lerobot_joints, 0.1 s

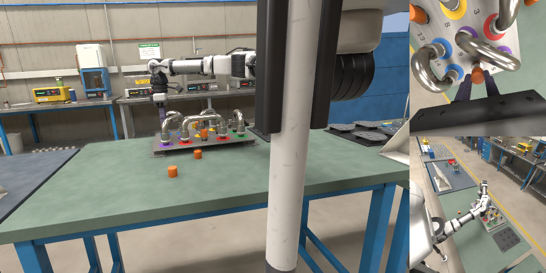R joints -1 95 -90 59 -85 92 -23, 807 335 113, -1 0 -100, -99 12 1, 28. Torso joints 671. Base. Camera -150 311 313, 95 -15 -29, -17 -98 -6
{"j1.pos": -0.9, "j2.pos": 94.6, "j3.pos": -90.3, "j4.pos": 59.0, "j5.pos": -85.5, "j6.pos": 92.3, "j7.pos": -23.4, "grip.pos": 25, "t1.pos": 671.4, "forward.pos": 0.0, "left.pos": 0.0, "turn_left.pos": 0.0}

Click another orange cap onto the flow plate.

{"j1.pos": -1.1, "j2.pos": 94.3, "j3.pos": -90.5, "j4.pos": 58.8, "j5.pos": -85.6, "j6.pos": 92.0, "j7.pos": -23.4, "grip.pos": 15, "t1.pos": 671.3, "forward.pos": -0.1, "left.pos": 0.2, "turn_left.pos": 0.0}
